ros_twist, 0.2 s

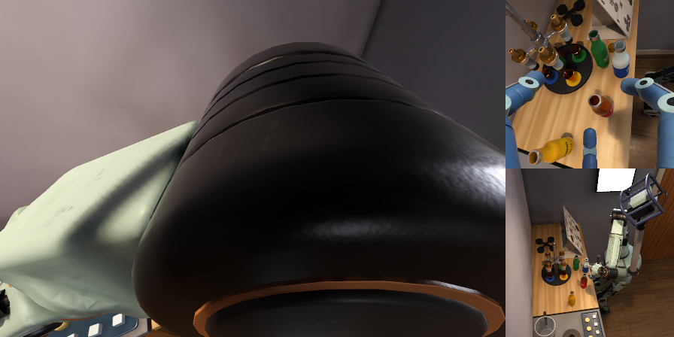R 267 239 271, 33 -66 -67, -78 20 -59, 93, tips 0 -65 147, 42 24 147, -42 25 146. Base. Camera 45 179 712, 63 -26 -73, -39 -92 0

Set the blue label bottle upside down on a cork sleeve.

twist: {linear: {x: -0.149, y: -0.049, z: -0.206}, angular: {x: -0.90, y: 0.38, z: 1.23}}
gripper: {position: 0.092}
thumb: {thumb_x: 0.000, thumb_y: 0.000, thumb_z: 0.000}
index: {index_x: 0.000, index_y: 0.000, index_z: 0.000}
middle: {middle_x: 0.000, middle_y: 0.000, middle_z: 0.000}
cmd_vel: {linear: {x: 0.000, y: 0.000}, angular: {z: 0.00}}
